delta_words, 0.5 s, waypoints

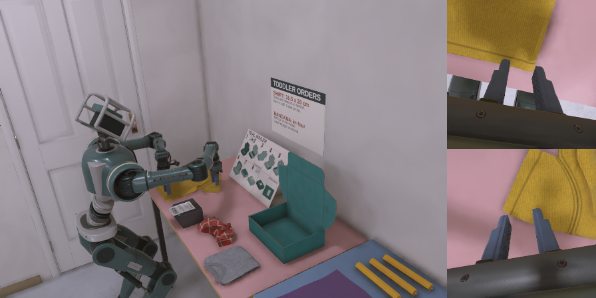R -122 998 1805, 0 100 1, -50 0 87, 30. L -379 1000 1743, 0 100 0, 51 0 -86, 31. Base. Camera 1055, -3 41 91, 100 8 0

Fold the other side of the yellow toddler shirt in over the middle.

R down 41 near 4 L left 1 down 39 near 4 tipleft 1 B500500500
